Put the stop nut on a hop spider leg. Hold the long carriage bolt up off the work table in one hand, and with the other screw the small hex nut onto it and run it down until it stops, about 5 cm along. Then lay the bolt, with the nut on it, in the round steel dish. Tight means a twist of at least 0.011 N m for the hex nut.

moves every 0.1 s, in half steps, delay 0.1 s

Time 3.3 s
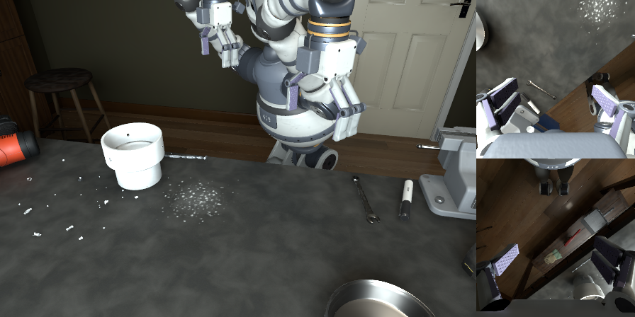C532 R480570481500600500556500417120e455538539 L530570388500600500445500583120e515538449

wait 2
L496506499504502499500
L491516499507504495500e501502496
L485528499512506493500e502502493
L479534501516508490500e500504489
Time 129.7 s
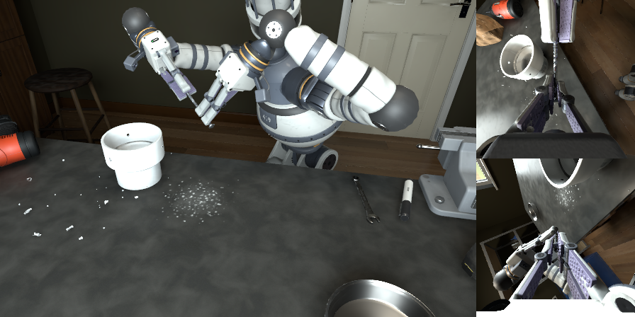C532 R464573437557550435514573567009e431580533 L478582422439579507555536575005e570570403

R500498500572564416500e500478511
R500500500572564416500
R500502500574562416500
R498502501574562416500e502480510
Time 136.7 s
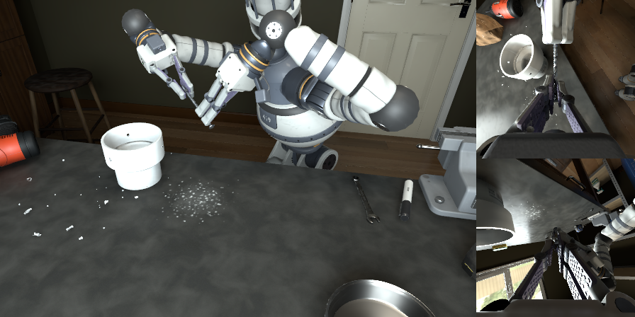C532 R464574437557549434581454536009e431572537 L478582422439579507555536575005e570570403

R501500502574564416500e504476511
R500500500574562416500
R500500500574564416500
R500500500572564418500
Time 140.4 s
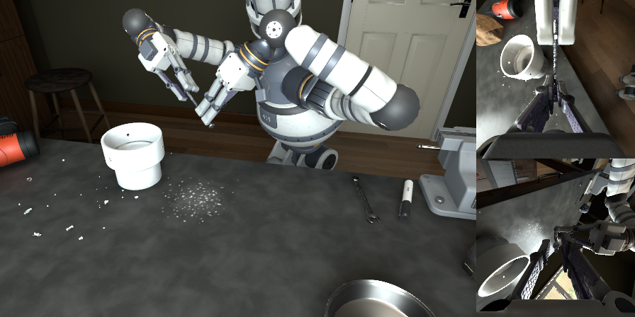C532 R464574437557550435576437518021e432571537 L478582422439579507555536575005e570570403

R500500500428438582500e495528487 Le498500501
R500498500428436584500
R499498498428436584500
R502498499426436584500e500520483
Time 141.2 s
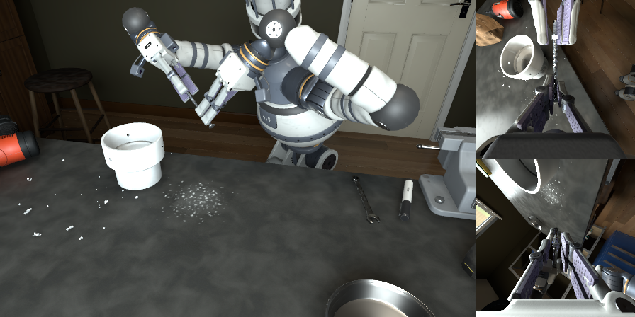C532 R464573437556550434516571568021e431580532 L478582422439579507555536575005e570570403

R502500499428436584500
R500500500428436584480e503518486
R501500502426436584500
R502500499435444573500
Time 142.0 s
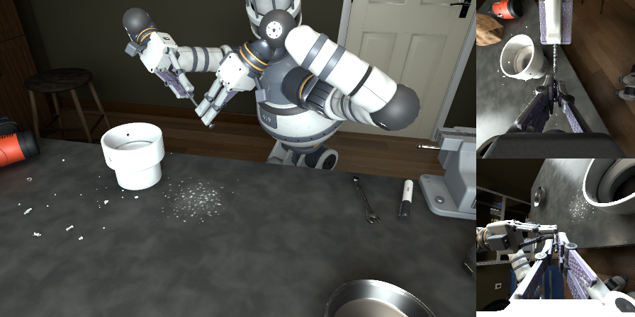C532 R464574437557550435460586531008e431583530 L478582422439579507555536575005e570570403

R499500498574564416500e499484509
R499500498574564416500
R500502500572564418500
R498500501572564416500e498482513
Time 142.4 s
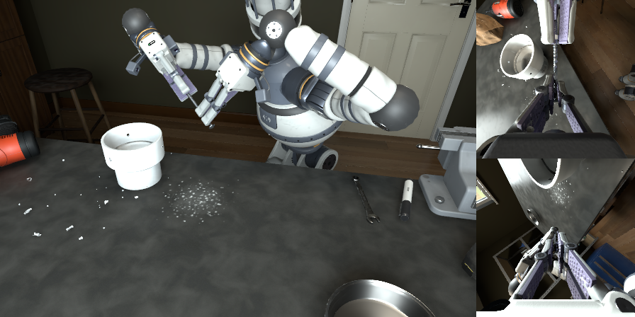C532 R464573437557550435530561573008e431579533 L478582422439579507555536575005e570570403

R500502500574564416500
R500502500572562416500
R500502500572564416500e500478511
R500500500574564416500
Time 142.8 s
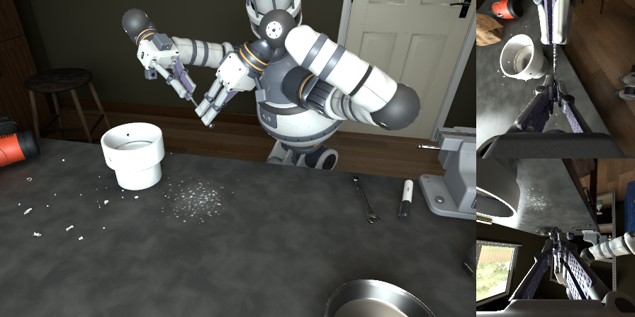C532 R464574437557549434579490561008e431575535 L478582422439579507555536575005e570570403

R500500500574564416500
R500500500574564416500e503478509
R501500502572562418500
R500500500572564416500
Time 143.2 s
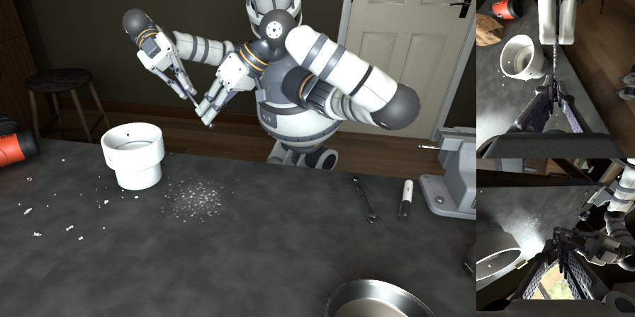C532 R464574437557550434573432512008e431571537 L478582422439579507555536575005e570570403

R500500500572564416500
R503500501572564416500
R503500501574564416500e510472509
R503500501574562416500
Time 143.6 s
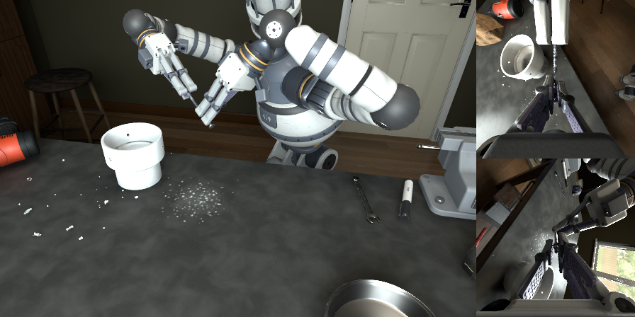C532 R464574437557549434506417444008e433564540 L478582422439579507555536575005e570570403

R500500500572562416500
R500498500572564416500
R502498499574564418500
R502500499574564418500e518470502
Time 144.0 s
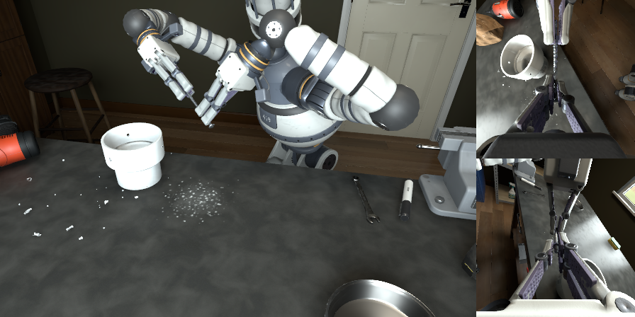C532 R464574437557549434440470426008e437557541 L478582422439579507555536575005e570570403

R502500499572564418500
R500500500572564416512
R500498500572564416500
R499498498569560421500
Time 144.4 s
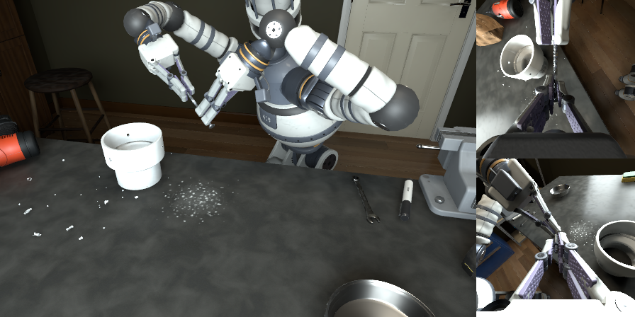C532 R464574437557549434418545463008e440551542 L478582422439579507555536575005e570570403

R499500498544538450500
R500500500518516480500
hold
hold
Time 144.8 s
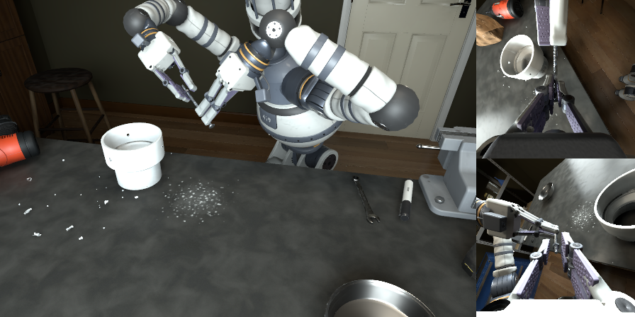C532 R464574437556550434427567488020e443549541 L478582422439579507556536575005e570570403

hold
hold
R500500500500500500500
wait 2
R500500500473474531500e485518499
R500500500445450565500
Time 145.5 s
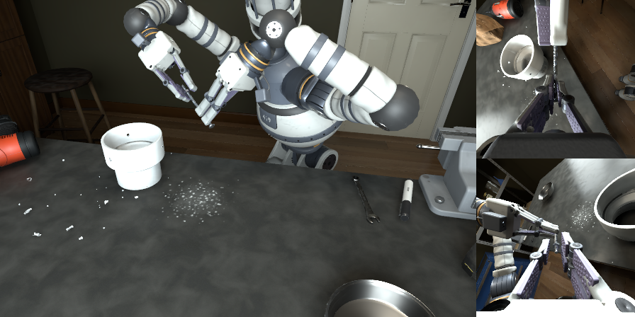C532 R465574437557550435423560480020e442550541 L478582422439579507555536575005e570570403

R497500499430438581500
R500502500426436584500
R500502500426436584500e478534499
R500502500428436584500
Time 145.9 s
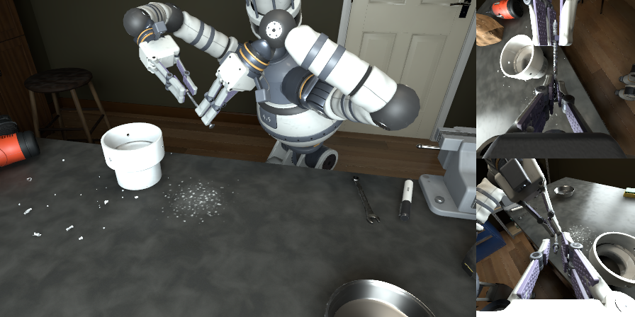C532 R464574437557550434428491431020e438555541 L478582422439579507555536575005e570570403

R498500501428436584500
R498500501428436582500e483534495
R500500500426436582500
R500502500428438584500
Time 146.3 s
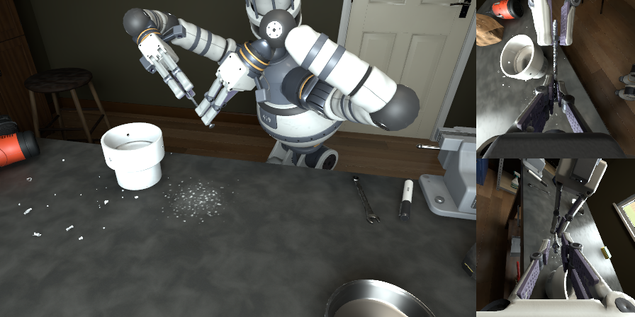C532 R464574437557550434477433429020e435560540 L478582422439579507555536575005e570570403

R500500500428438584500e488532490
R500500500428436584500
R499500498428436584500
R499500498428436584500
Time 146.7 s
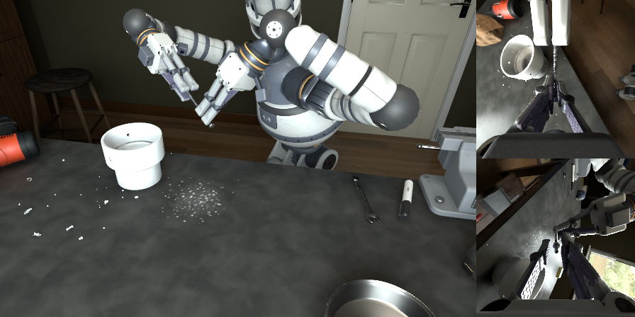C532 R464574437557550434554418484020e432568538 L478582422439579507555536575005e570570403

R499500498428436584500e495530485
R499500498426436584500
R499500498426436584500
R500500500428436584500e498526488 Le500500500
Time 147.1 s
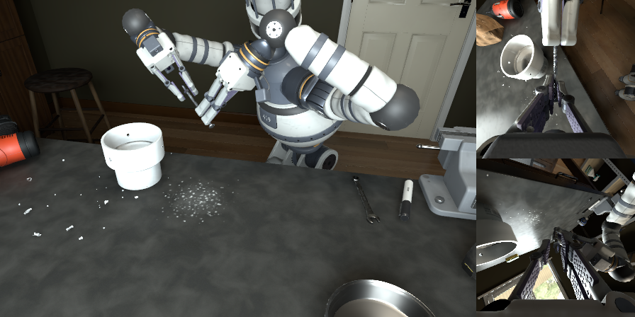C532 R464574436557550434582469547020e431573536 L478582422439579507555536575005e570570403

R500498500428436584500
R502500499426436584500
R502500499428438584500e500526487
R502500499428438584500
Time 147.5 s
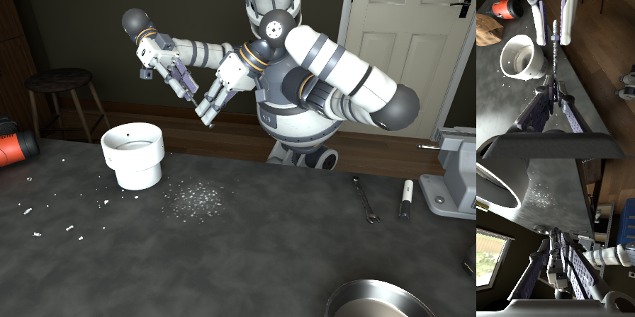C532 R464574436557550434549543576020e431578533 L478582422439579507555536575005e570570403

R500500500428436584500
R500498500426436584500
R501500502426436584500e501520491
R503500501428436584480
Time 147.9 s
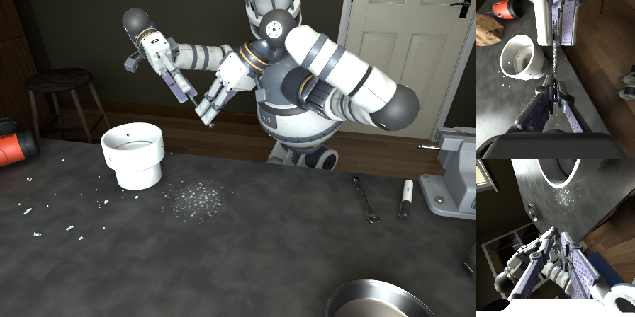C532 R464574437557550434480586548020e431582531 L478582422439579507555536575005e570570403

R502500499428436584500
R500500500437444572500e503514490
R500500500483486519500
R500500500534532460500e499498503
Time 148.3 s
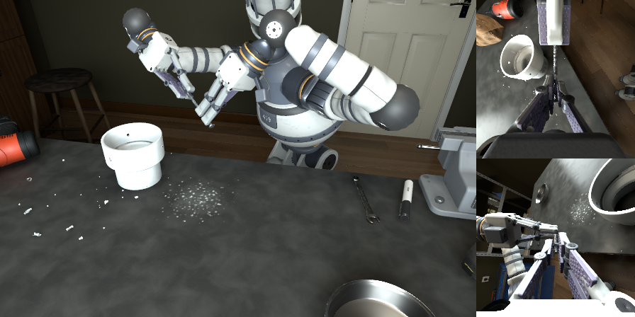C532 R464574437557550435436577503010e432584529 L478582422439579507555536575005e570570403

R500500500564558425500
R499500498572562416500
R497500499572562416500e498484511
R498500501574564416500
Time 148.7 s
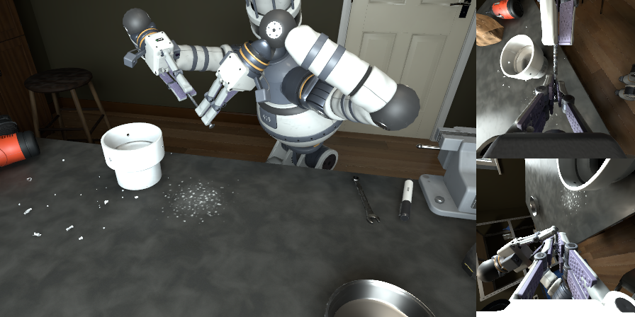C532 R464574436557550435495582558009e431581531 L478582422439579507555536575005e570570403

R500500500574564416500
R500500500572564416500e499480509
R500500500572564416500
R498502501574564416500
